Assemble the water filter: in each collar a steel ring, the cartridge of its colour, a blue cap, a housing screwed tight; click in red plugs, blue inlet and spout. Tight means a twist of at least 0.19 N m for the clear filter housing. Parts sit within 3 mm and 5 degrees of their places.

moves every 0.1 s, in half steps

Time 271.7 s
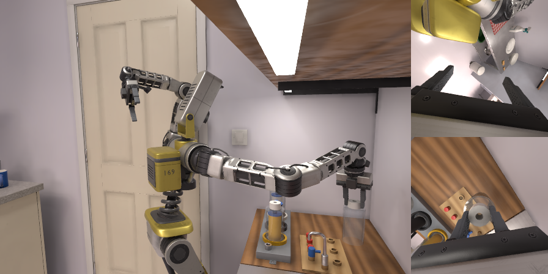C507 R634596498511599513580499439043e564563465 L426508539528576442530435430110e472484603

R420444562501418501500
R422450558501414501500
R423452556500412500500e500484497
R424454555500412500500e501474499
R424456555499412501500e500460500 Le500500500
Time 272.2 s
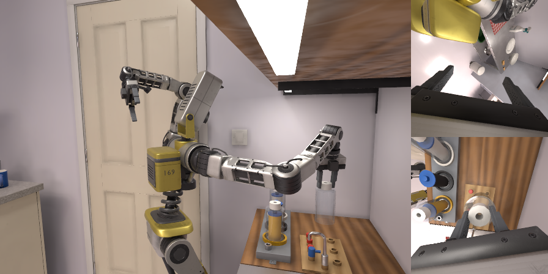C507 R613583513499599517599499513043e562559463 L426508539528576442531435430110e472484603

R424458555500414503500e500452503
R423458556501414501500e503446508
R422458558501414501500e503446511
R419458558500414500500e506450517
R416458560500418500500e507446524
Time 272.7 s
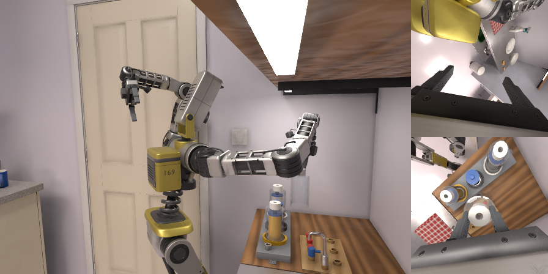C507 R592572527487599510560500580043e563546465 L426508539529576442530435430110e472483603

R417466562500428500500e509450531
R423476556500442500500e509460531
R443496542499458501500e506474523
R462514527500474503500e504488513
R483514514501488501500
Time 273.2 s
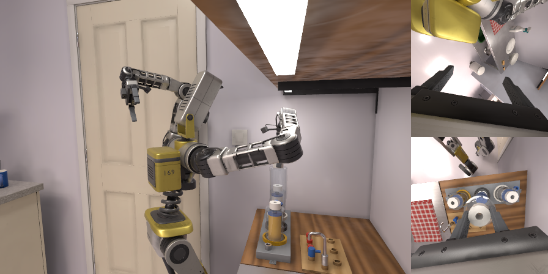C507 R574569539483599502517501599043e565537471 L426508539529576442530435430110e472484603

hold
R499500501
R500498500500500500500
R500500500
R501514501
